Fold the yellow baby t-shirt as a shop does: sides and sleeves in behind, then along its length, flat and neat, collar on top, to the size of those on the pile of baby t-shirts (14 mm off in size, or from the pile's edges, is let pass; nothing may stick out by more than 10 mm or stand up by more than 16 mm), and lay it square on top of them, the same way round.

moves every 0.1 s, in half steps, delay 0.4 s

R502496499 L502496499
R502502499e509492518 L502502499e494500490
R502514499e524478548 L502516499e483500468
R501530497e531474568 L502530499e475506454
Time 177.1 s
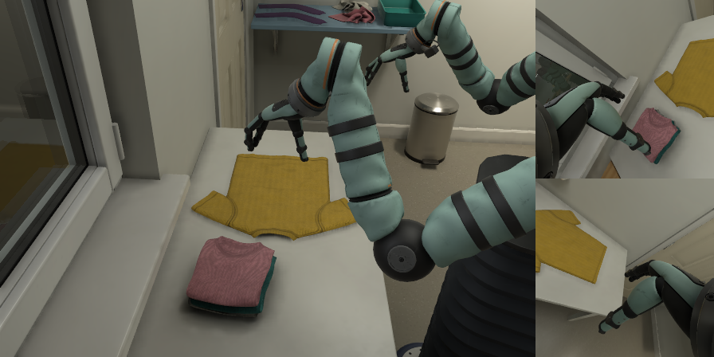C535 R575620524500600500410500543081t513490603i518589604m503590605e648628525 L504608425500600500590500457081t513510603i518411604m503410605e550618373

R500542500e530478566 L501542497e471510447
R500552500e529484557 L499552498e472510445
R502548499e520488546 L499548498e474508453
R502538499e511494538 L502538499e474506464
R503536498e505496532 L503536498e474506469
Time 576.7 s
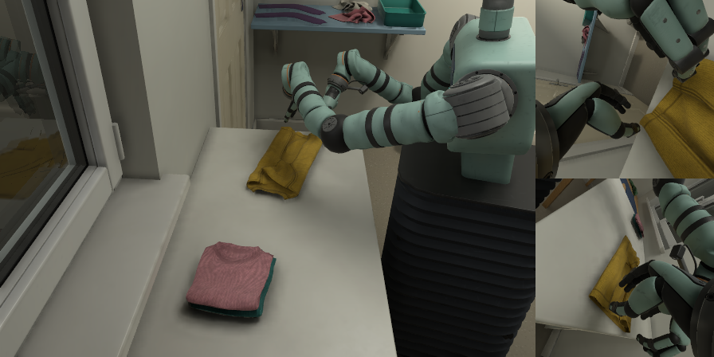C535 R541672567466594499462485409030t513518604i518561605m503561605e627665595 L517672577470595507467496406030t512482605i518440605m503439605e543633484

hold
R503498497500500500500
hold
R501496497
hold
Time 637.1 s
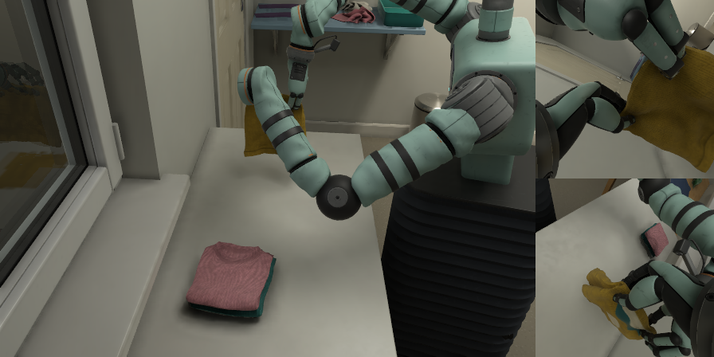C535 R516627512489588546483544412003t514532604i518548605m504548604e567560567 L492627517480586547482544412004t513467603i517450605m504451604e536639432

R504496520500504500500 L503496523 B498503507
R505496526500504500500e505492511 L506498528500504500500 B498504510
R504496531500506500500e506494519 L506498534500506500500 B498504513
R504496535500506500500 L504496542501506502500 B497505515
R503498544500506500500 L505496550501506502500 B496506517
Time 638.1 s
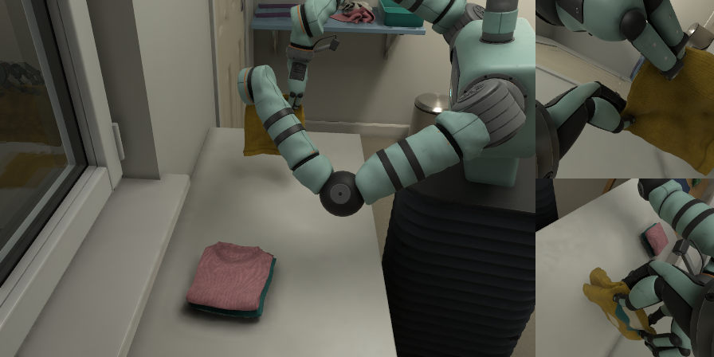C535 R516627513490588546483544412003t514532604i518548605m504548604e566558568 L492627517480586547482544412004t513467603i517450605m504451604e538636433

R504498555500508500500 L506496561501508502500 B495507522
R504496551500508500500 L506496559500508500500 B496507521
R504496548502508499500 L506496554500508500500 B496507520
R505498544502508500500 L505496548502508500500 B496506518
R504496536500506500500 L505496542502506502500 B497505516
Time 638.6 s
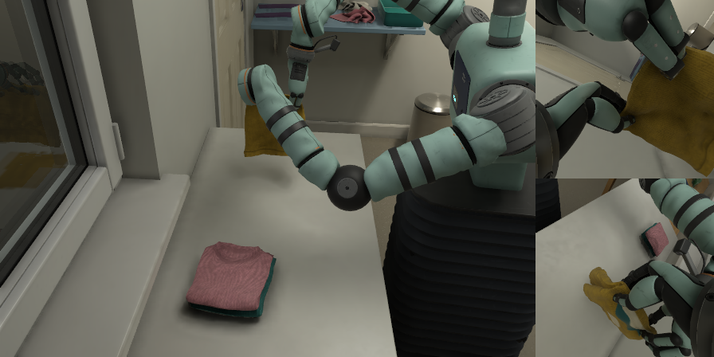C535 R516627512490588546483543412003t514532604i518548605m504548604e565556569 L493627517479586547482544412004t513467603i517450605m504451604e542633433

R505496532500506500500 L506496536500504502500 B497505513
R501498526 L504498530500504500500 B498504511
R501498518502504500500 L504498520 B498503508
R502498510 L504496511 B499502505
R503496504 L503496506
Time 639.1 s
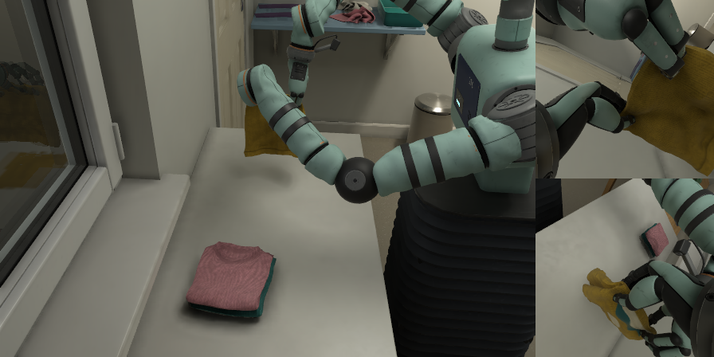C535 R516627512490588546483544412003t514532604i518548605m504548604e564556569 L493627517480586547482544412004t513467603i517450605m504451604e545629433

hold
hold
hold
L504496497
hold
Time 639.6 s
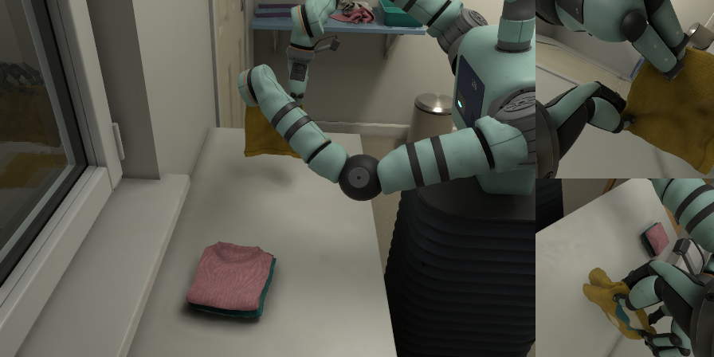C535 R516627512490588546483544412003t514532604i518548605m504548604e564556568 L492627517479586547483544412004t513467603i517450605m504451604e546628434

hold
hold
hold
hold
hold
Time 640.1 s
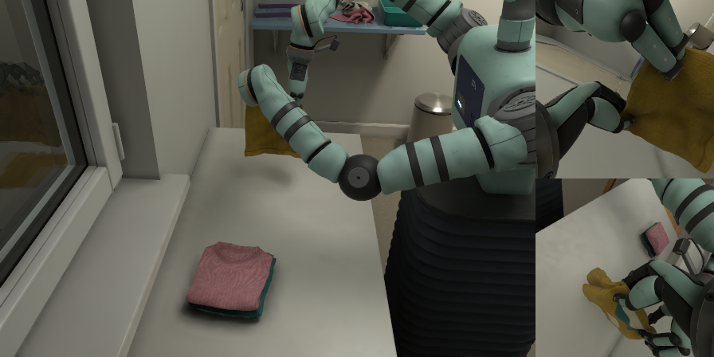C535 R516627512490588546483544412003t514532604i518548605m504548604e564556568 L493627517479586547483544412004t513467603i517450605m504451604e546628433

hold
B500503500
B501510500
B503521500
B505532500
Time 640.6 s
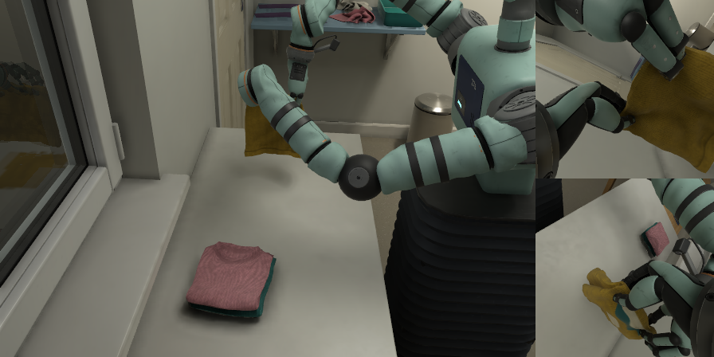C535 R516627512490588546483544412003t514532604i518548605m504548604e564556568 L493627517479586547483544412004t513467603i517450605m504451604e546628433

B507541501
B508549501
B508556501
B509561501
B510564501
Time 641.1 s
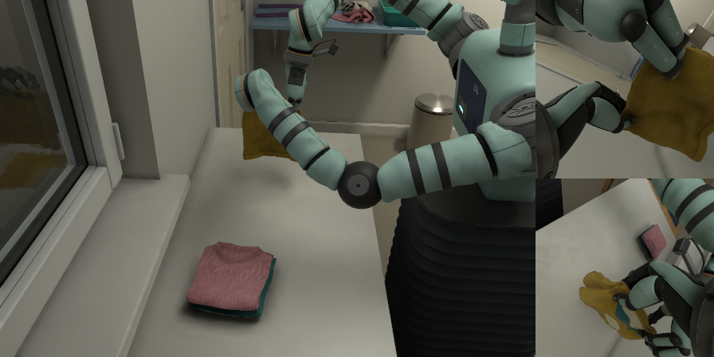C535 R512627496490588546483544412003t514532604i518548605m504548604e560556554 L489627501479586547483544412004t513467603i517450605m504451604e543628420

B510565501
B509564501
B509562501
B508557501
B507549500
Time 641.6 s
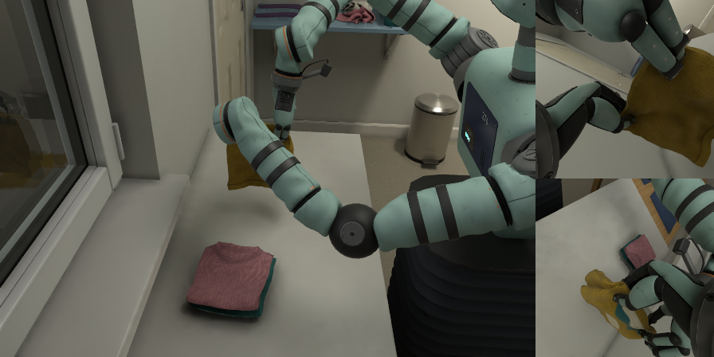C535 R504627462490588546483544412003t514532604i518548605m504548604e553556522 L481627467479586547483544412004t513467603i517450605m504451604e536628387

B506541500
B505531501
B503521501
B502510500
hold
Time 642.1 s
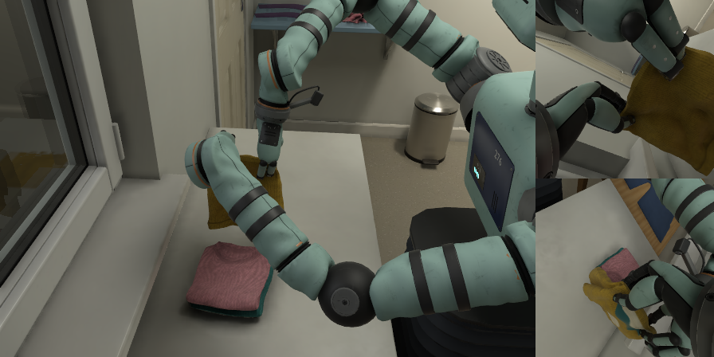C535 R498627434490588547483545412003t514532604i518548605m504548604e546556493 L474627439479586547484544412004t513467603i517450605m504451604e529628358

hold
hold
hold
hold
hold
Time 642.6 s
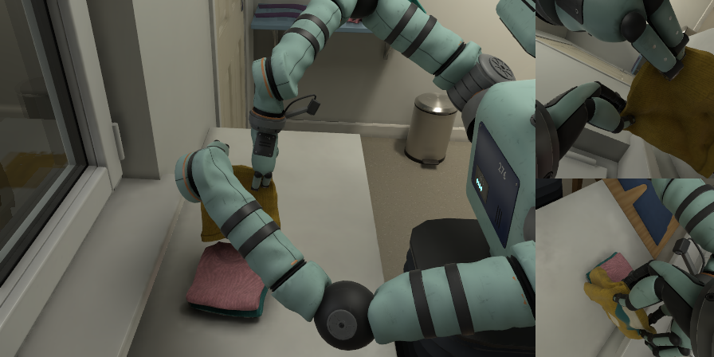C535 R497627432490588546483544412003t514532604i518548605m504548604e545556488 L474627436479586547484544412004t513467603i517450605m504451604e528628353

hold
hold
hold
hold
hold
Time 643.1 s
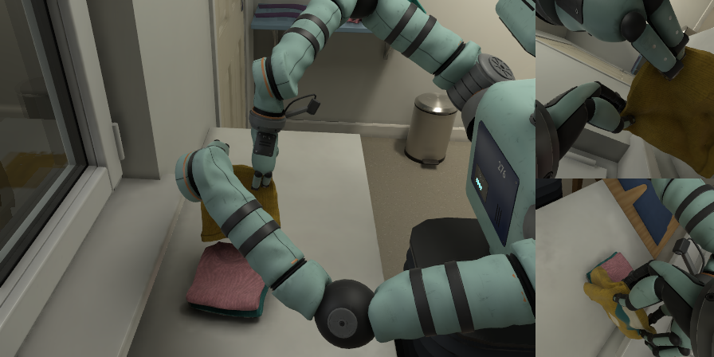C535 R497627431490588546483544412003t514532604i518548605m504548604e544556487 L473627435479586547484544412004t513467603i517450605m504451604e528628353

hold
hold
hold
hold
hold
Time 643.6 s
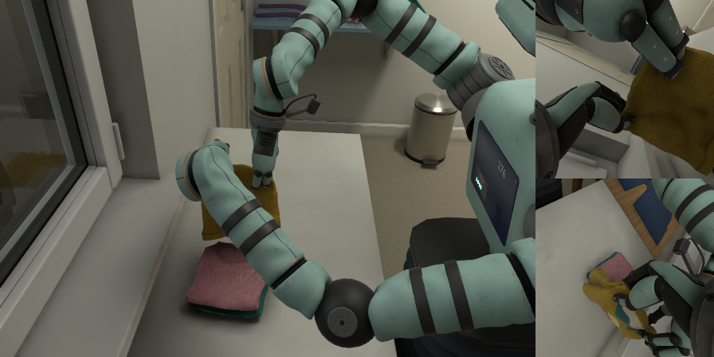C535 R497627431490588546483544412003t514532604i518548605m504548604e544556487 L473627436479586547484544412004t513467603i517450605m504451604e528628353

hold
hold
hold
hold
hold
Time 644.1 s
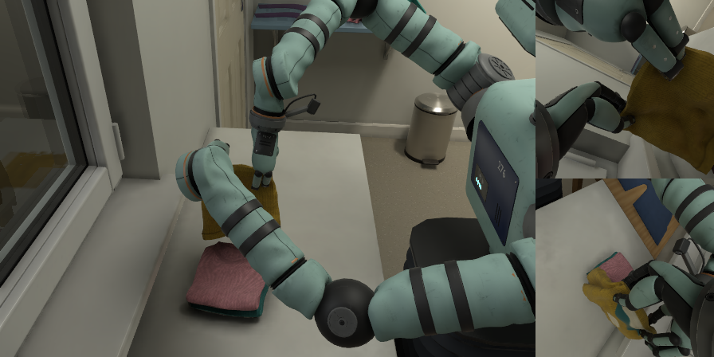C535 R497627431490588546483544412003t514532604i518548605m504548604e544556487 L473627436479586547484544412004t513467603i517450605m504451604e528628353

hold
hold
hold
R505502505502500500500 L505500505502500500500
R506508511504500499500 L506504509504500499500
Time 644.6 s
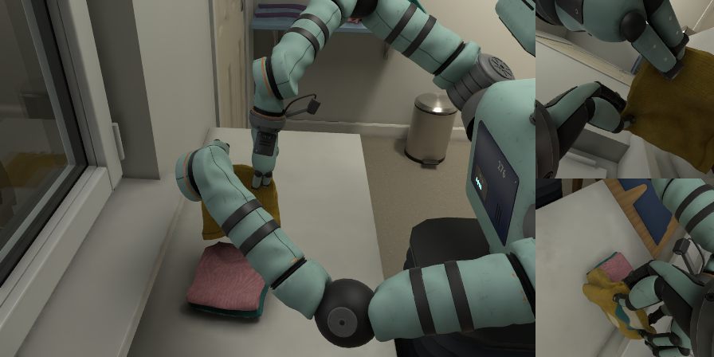C535 R497627431490588546483544412003t514532604i518548605m504548604e544556487 L473627436479586547484544412004t513467603i517450605m504451604e528628353

R506512511506500499500 L506506511506500501500
R504512512506498499500 L506506511506500501500e502504502
R504510510504498499500 L505506507506500499500e499500496
R505510507504500499500 L503506506506500499500e502502498
R505512505506500499500 L505510505506500499500
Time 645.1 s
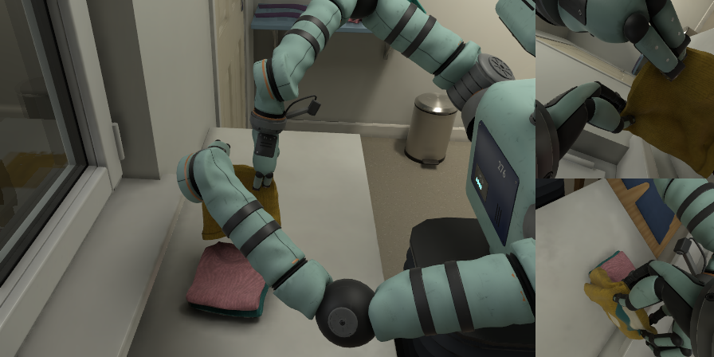C535 R497629433490587549483547413003t514532604i518548605m504548604e544556488 L474629438479585549484546413004t513467603i517450605m504451604e529629354

R503512504506500499500 L505510503506498499500
R503512504506500501500 L504510501506498501500
R503512504506500501500 L502512502506500501500e504506497
R504512501506500499500 L502512502506500499500e501502496
R504512499506500499500 L502512502506500499500e501504496
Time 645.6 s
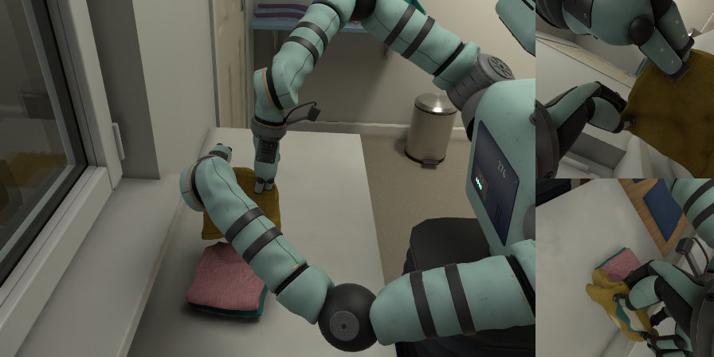C535 R498633435491585552485551415003t514532604i518548605m504548604e543557487 L474632440480582553485551415004t513467603i517450605m504451604e530631353

R502506500
hold
L504496499
hold
hold
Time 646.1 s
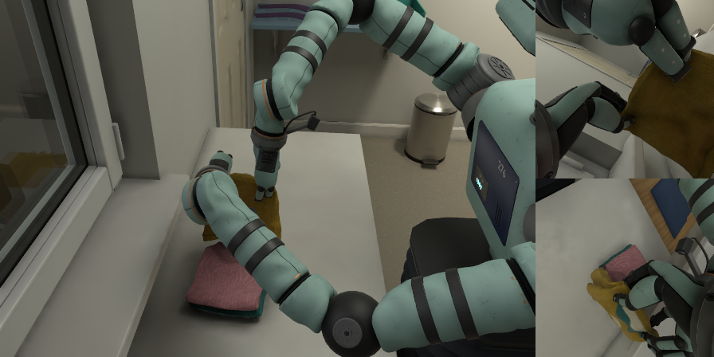C535 R498637436491582556485555418003t514532604i518548605m504548604e542558485 L474635440480579557485555418004t513467603i517450605m504451604e530633351

hold
L502498498
R502496498 L501498496
hold
hold
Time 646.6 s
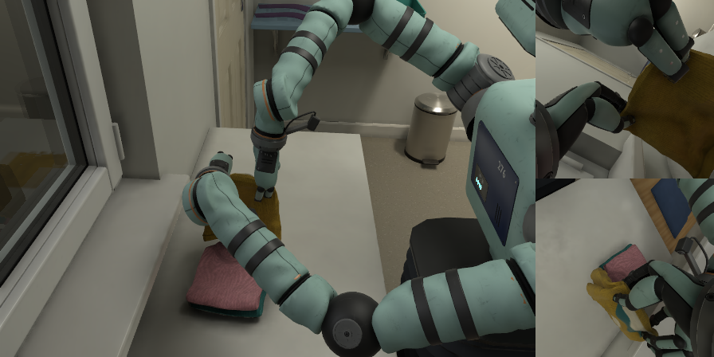C535 R498636436491582556485555418003t514532604i518548605m504548604e542558485 L475635440480580557485555418004t513467603i517450605m504451604e530633351

hold
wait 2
R503498493 L503496493
R502500488 L502498488
R500500486 L502498486
R500500488502500500500 L502500488
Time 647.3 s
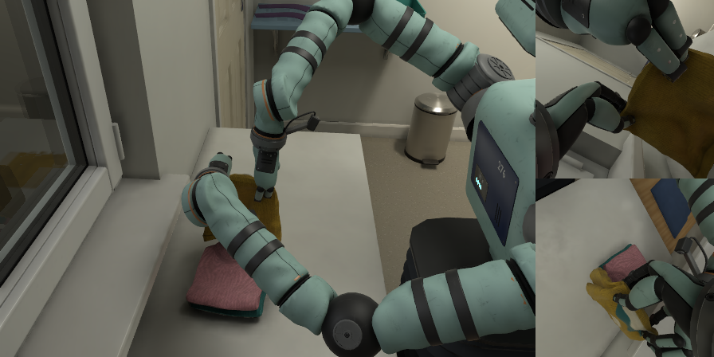C535 R498636436491582556485555418003t514532604i518548605m504548604e542558485 L474635440480580557485555418004t513467603i517450605m504451604e530633351

R502502489 L500502490
R503504491 L501502492502500500500
R501506492 L503504491
R501508494502500500500 L503508491502500502500
R501508494 L501510492
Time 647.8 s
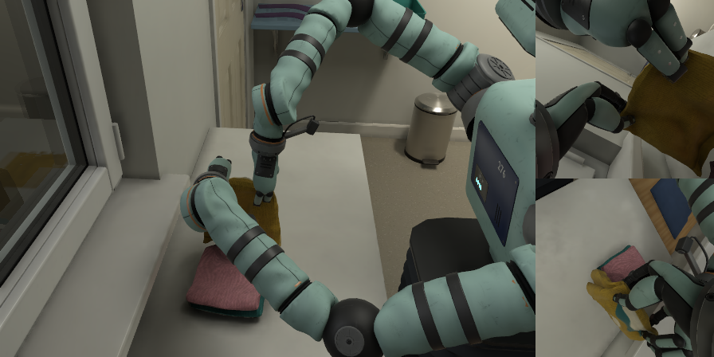C535 R498637433491582557485556418003t514532604i518548605m504548604e541559482 L474636437480580557485555418004t513467603i517450605m504451604e531634349

R500510490502500500500 L500510490504500499500
R500508486504500499500 L500508486
R501506484504498501500 L499506484504498499500
R501504480504498501500 L501504480504498501500
R500504478504498501500 L500504476504498501500
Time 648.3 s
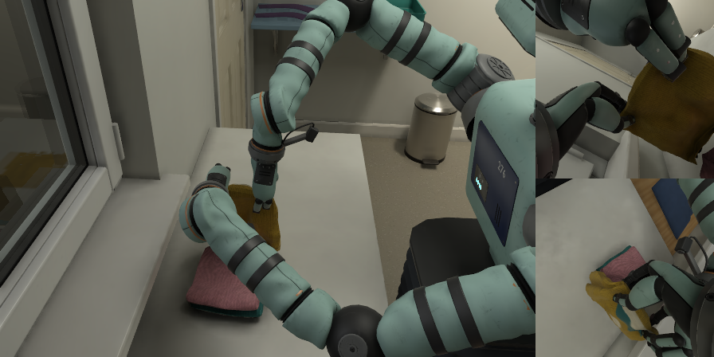C535 R497640431492581558485557419003t514532604i518548605m504548604e539560479 L474639435480578559485557419004t513467603i517450605m504451604e532637348

R498506478504500501500 L498506476504500501500
R498508478504500501500 L498506478504500501500
R498508478 L498506478504500499500
R499506480504500499500 L498508478504500499500
R499508480504500499500 L498510478504500499500
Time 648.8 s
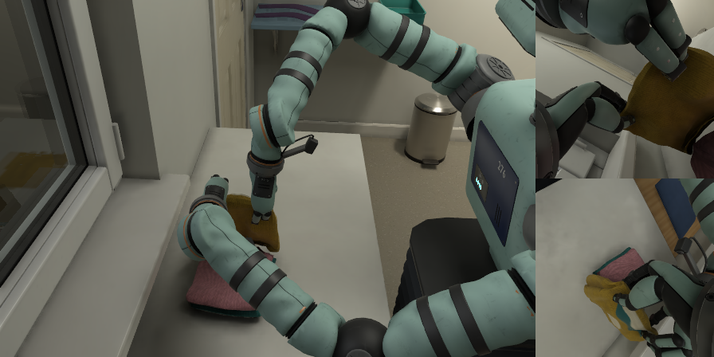C535 R496642425491578562485560421003t514532604i518548605m504548604e537562472 L473641429479576562485560421004t513467603i517450605m504451604e534640345

R498510478504500499500 L498508478504500499500
R499510480e493514469 L498508478504500499500
R499510480502500500500e495512468 L498510478
R499510480504498501500 L499512480502500500500
R499510482 L499512480504500499500
